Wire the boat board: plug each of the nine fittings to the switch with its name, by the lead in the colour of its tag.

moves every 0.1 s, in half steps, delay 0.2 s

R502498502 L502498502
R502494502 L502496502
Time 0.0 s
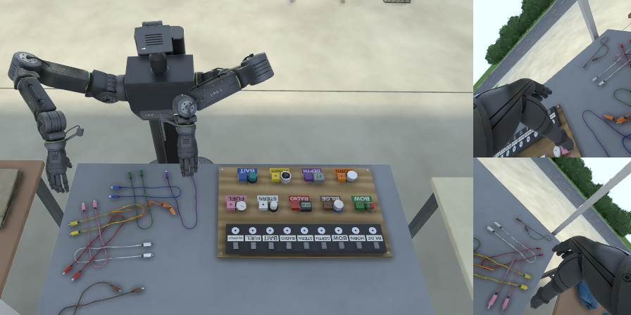C552 R360788448500600500508500400081t513490603i518589604m503590605r489590602l476588586e315743534 L459779459500600500492500600081t513510603i518411604m503410605r489410602l476412586e520732526

R502486502e500488498 L502486502e500488498
R502472502e500474498 L502474502e500474498
R502458502e500456498 L502458502e500458498
R502444502e502446498 L502444502e500448500
R502430502e504440499 L502430502e498442500
R502430502e502440498 L502432502e498442500
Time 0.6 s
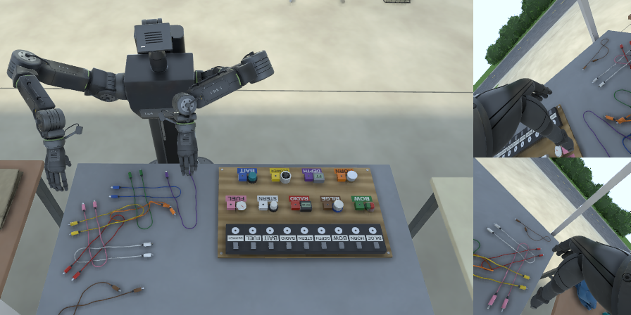C552 R360785448500600500508500400081t513490603i518589604m503590605r489590602l476588586e315740534 L459776459500600500492500600081t513510603i518411604m503410605r489410602l476412586e520729526

R502434502e502440498 L502436502e498442500
R502440502e502442498 L502440502e500444498
R502442502e502442498 L502442502e500444498
R502444502e500444498 L502444502e500444498
R501444504e500442498 L502444502e500444498
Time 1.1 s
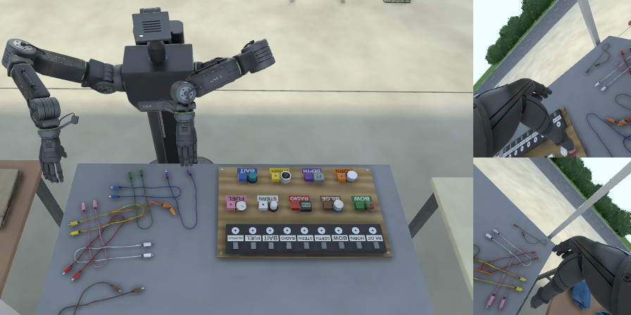C552 R360772448500600500508500400081t513490603i518589604m503590605r489590602l476588586e315728534 L459763459500600500492500600081t513510603i518411604m503410605r489410602l476412586e520717526

R501444504e500442498 L502444502e500444498
R501440504e500442498 L501440504e500442498
R502438502e500440498 L501440504e500442500
R502438502e502440498 L502440502e500442500
R502442502e502442498 L502444502e498444498
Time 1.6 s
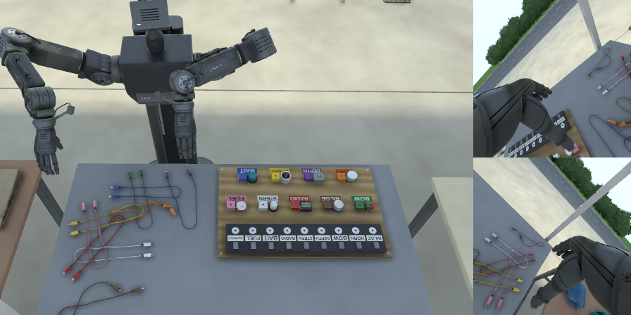C552 R360761448500600500508500400081t513490603i518589604m503590605r489590602l476588586e315717534 L459752459500600500492500600081t513510603i518411604m503410605r489410602l476412586e520706526

R502444502e500444498 L502444502e498446498
R502448502e500446498 L502448502e500446498
R502456502e499448496 L502454502e501448496
R502468502e499458496 L502468502e501458496
hold
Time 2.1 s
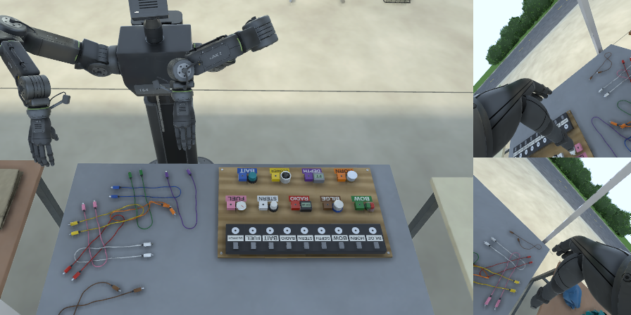C552 R360750448500600500508500400081t513490603i518589604m503590605r489590602l476588586e315706534 L459741459500600500492500600081t513510603i518411604m503410605r489410602l476412586e520695526

hold
hold
hold
hold
Lm500503500
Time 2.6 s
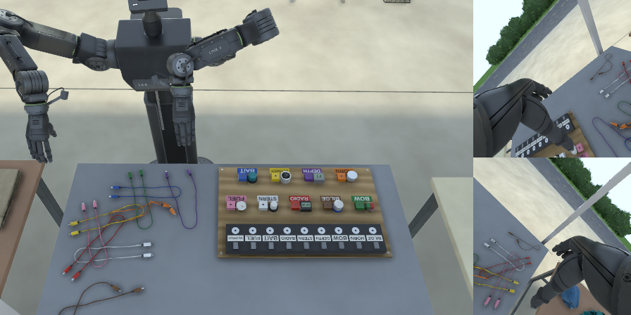C552 R360746448500600500508500400081t513490603i518589604m503590605r489590602l476588586e315701534 L459737459500600500492500600081t513510603i518411604m503410605r489410602l476412586e520690526

Li498500500m500520498r500513501l500504502
Li496500500m501543484r500537494l502524506
Li495500500m502548463r502553471l505549493
Lm501531462r502542456l506551470
Lm501512475r502521463l504531460
hold
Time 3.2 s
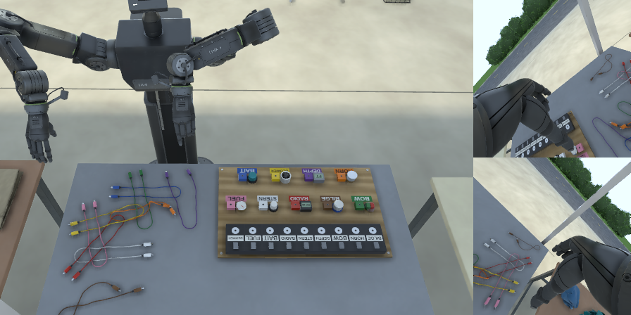C552 R360746448500600500508500400081t513490603i518589604m503590605r489590602l476588586e315701534 L459737459500600500492500600063t513510603i514411604m504458581r490456587l479449588e520690526

Lm500501495l500500489
Lr500500498
Lr500500498l501500498 B501505500
Ll501500498 B503514499
R505496503 Lr500500498 B506526497
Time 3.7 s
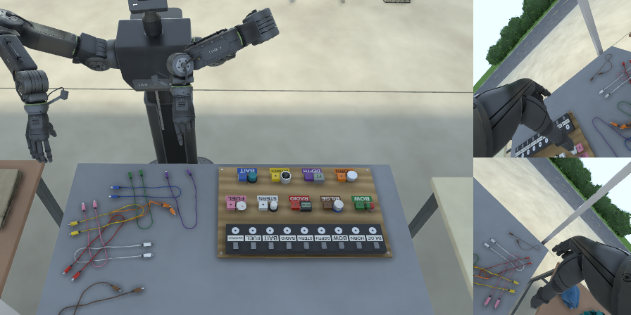C552 R360746448500600500508500400081t513490603i518589604m503590605r489590602l476588586e315701534 L459737459500600500492500600060t513511603i513413604m505463563r491467559l482468552e520690526

Ll500499499 B508538496
B510548496
Lr500500499 B512555495
Lr500499499 B514560495
B514563494
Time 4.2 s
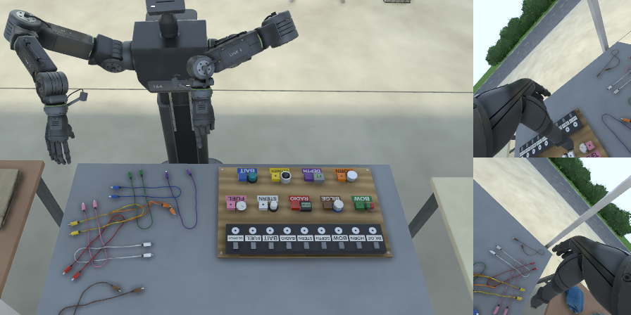C552 R377746446500600500507500400081t513490603i518589604m503590605r489590602l476588586e331700533 L477737456500600500493500600060t513511603i513413604m505463562r491467557l482467550e536690523

B514563494
L499498504 B513561494
B512556495
B511550496
B509541497
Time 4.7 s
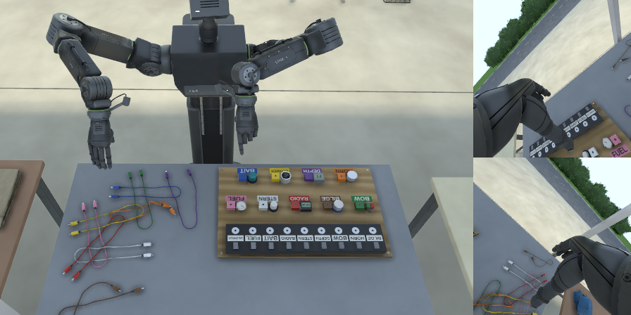C552 R409746442500600500505500400081t513490603i518589604m503590605r489590602l476588586e364701530 L508737449500600500496500600060t513511603i513413604m505463562r492466556l482467550e568689515

B507531497
B504520498
hold
hold
R493500505
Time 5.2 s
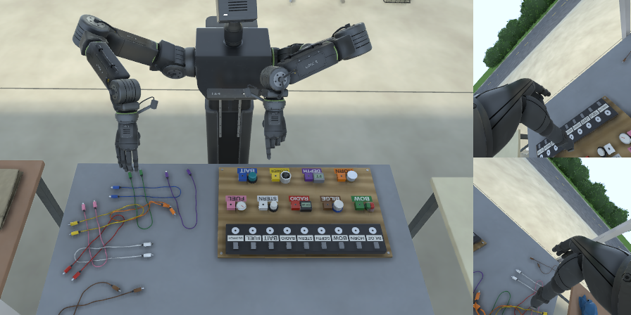C552 R426746440500600500503500400081t513490603i518589604m503590605r489590602l476588586e383701528 L525737446500600500497500600060t513511603i513413604m505463562r492466556l482467550e588689511

hold
hold
hold
hold
hold
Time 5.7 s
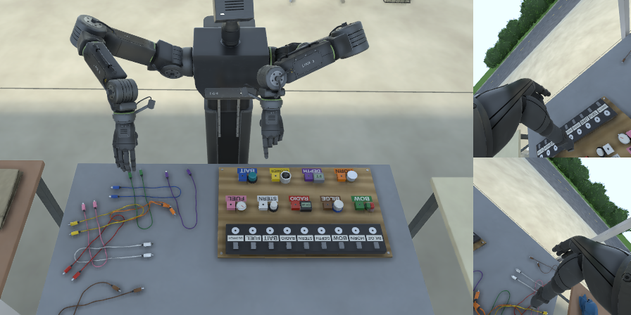C552 R424746440500600500504500400081t513490603i518589604m503590605r489590602l476588586e384701528 L523737446500600500497500600060t513511603i513413604m505463562r492466556l482467550e588689511

hold
hold
hold
hold
hold
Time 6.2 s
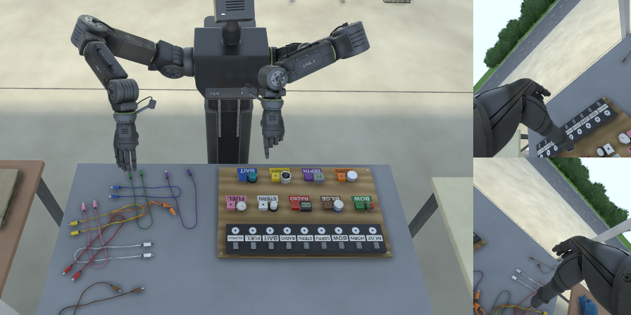C552 R424746440500600500504500400081t513490603i518589604m503590605r489590602l476588586e384701528 L524737447500600500497500600060t513511603i513413604m505463562r492466556l482467550e588689511

Rm500499500
Ri498500500m500487500r500493501l500499501
Ri497500500m500460488r500468497l501483506
Ri496500500m501453471r501447476l505456499
Ri497500500m502463460r502453458l506447476
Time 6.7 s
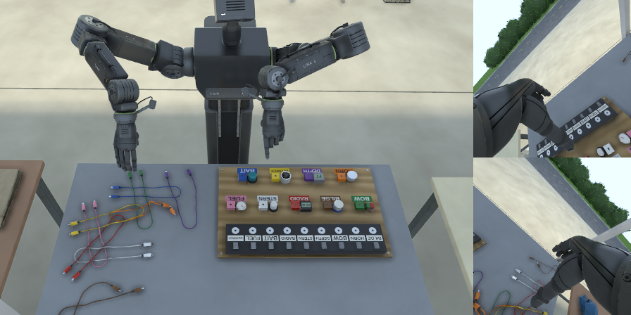C552 R425746440500600500504500400081t513490603i517589604m503582605r489586603l476587586e384701528 L524737446500600500497500600060t513511603i513413604m505463562r492466556l482467550e588689511

Ri498500500m502483468r502475460l504463460
Rr500495476
Rr500500490l500500484
Rm500500498r500500495l501501495
R504504509500496500500t500505501i500495501m500500499 L502500502499500504500t500495501i500506501
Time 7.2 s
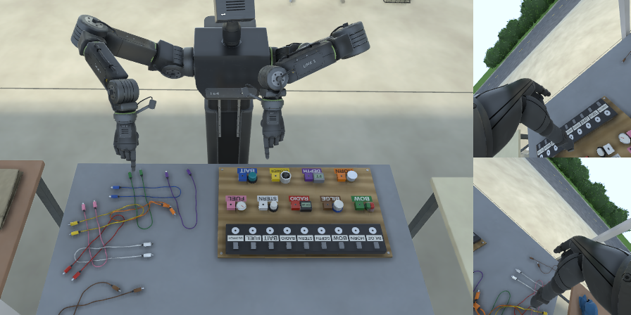C552 R425746440500600500504500400061t513490603i513589604m505537564r491534559l482532553e384701528 L524737446500600500497500600060t513511603i513413604m505463562r492466556l482467550e588689511

R509516516498490498500t500511501i500489501 L503500505500500510500t500489501i500511501
R513538533497472495500t500512501i500489501l500500499 L507502506499500524500t500488501i500512501
R521568554495450493500t500513500i500488500 L509508508499500543500t500487500i500508499
R531596574496428491500t500512500i500487500 L512518511499502561500t500488500i500507499
R539618588496414491500t500512500i500487500 L516530512498506577500t500488500i500509500e607594527
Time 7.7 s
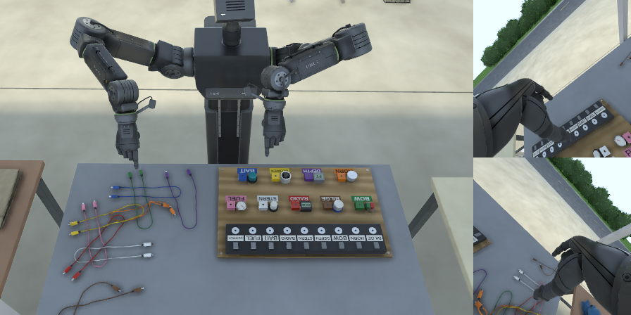C552 R425748442501600500509500400046t513499605i513579605m505537562r492534556l482533550e382703529 L524737446495600500497500600045t513501605i513424606m505463562r492466556l482467550e590691511

R543630595495408493500t500513500i500488500 L519544514496512587500t500487500i500512500e615618534
R547638598495406495500t500511500i500489500 L521556517495520591500t500489500i500511500e612636542
R548642600495408497500t500508500i500495500 L523572519486530585500t500498500i500503500e599646545
R548644602494410501500t500502500i500496500 L522586523476536577500t500493499i501508499m500500498r500500498l500500498
R546646602493412503500t500503500e504620528 L521592525463536562500t500499500i500503500m500500501r500501500l500501500
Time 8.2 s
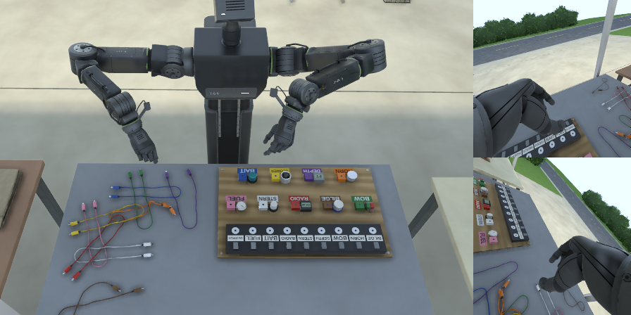C552 R432773459507600499564495423018t513518605i513560605m505537562r492534555l482533550e369733535 L525745449443582501504502600019t513482605i513438606m505463562r492466556l482467550e610709516

R546646604491414506500t500503499i500495499e509586526 L519592525456530544500i500504499m500500501l500501500
R544644601489416506500t500501500i499499500e508556520 L518586522451522527500t500495499i500507499m501500500r500500499l501500500
R541640598486420507500t500503499i500497499 L514578519452512514500t500499500i500499500m500500501r500499500l500500501
R538638594484424507500t500500501i500501500e505530507 L513568517454506505500e515592528
R538642594480424506500i500501500e519568518 L511560515461500500500t500502501m500500501r500500501l500500501e511586525
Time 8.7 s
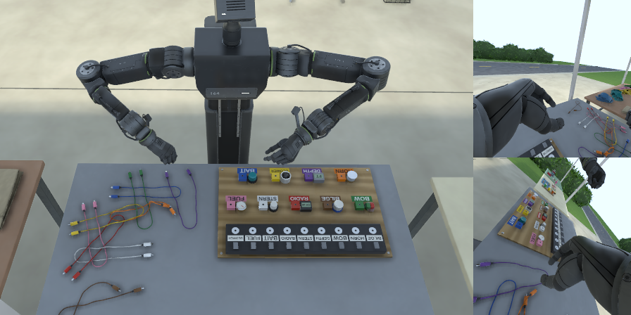C552 R441802478505600496596494472012t513521604i513556605m505537562r492534555l482533550e369757541 L527761453419558499521531593012t513479604i513445605m505463562r492467555l482467549e622734525

R536642593478424506500e525586526 L509552514470500498500e505582526
R534640589475426503500 L507546514478498499500t500501500e499570522
R531628576475434501500 L506542511e500560520
R523604558480446500500t500500499 L504538509e498554518
R514578540484462499500 L504542509
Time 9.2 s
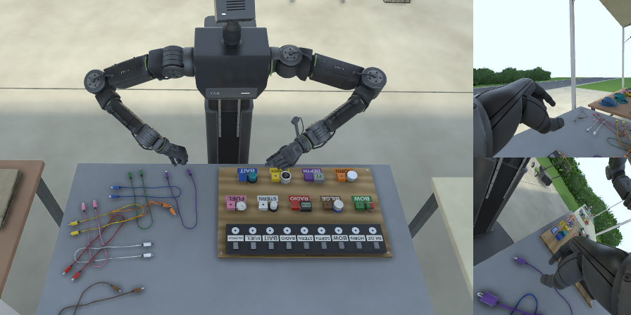C552 R448831496506599485597498523012t513522605i513557605m505537562r492534555l482533550e373770545 L529772455419556486522552583015t513480605i513441605m505463563r492466556l482467550e624750530

R508548522 L506552509
R504528511 L510560512
R501512506498496502500 L510560512
L511552508
L507536506
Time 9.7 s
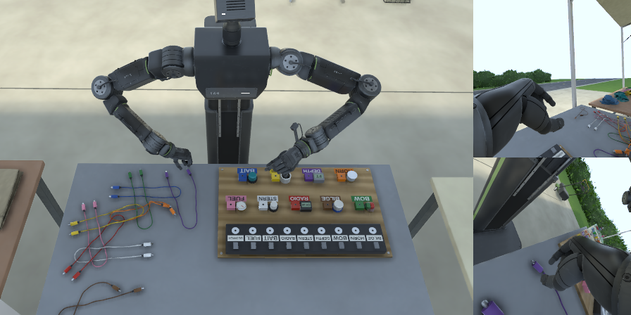C552 R451844501511597478590500543012t513522604i513557605m505537562r492534555l482533550e376779549 L530782456419556485522553582015t513480604i513441605m505463563r492466556l482467550e623762534

L504522503
hold
hold
hold
hold
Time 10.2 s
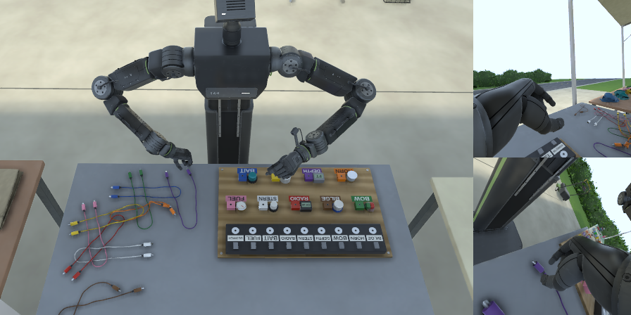C552 R451844502510597478590500543012t513522604i513557605m505537562r492534555l482533550e377779549 L531788457418556485521553582015t513480604i513441605m505463563r492466556l482467550e621770537

hold
hold
L501498504
R499498504
hold
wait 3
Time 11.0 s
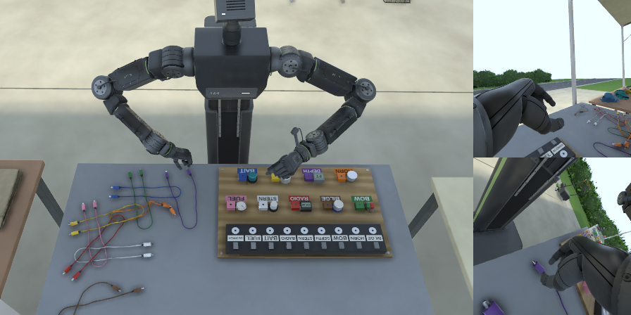C552 R451844502510597478590500543012t513522604i513557605m505537562r492534555l482533550e377779549 L531788457418556485521553582015t513480604i513441605m505463563r492466556l482467550e621770538

R509510504500498498500
R517520508500496498500
R520532510
R518538510500496500500
R515538507
R509534506
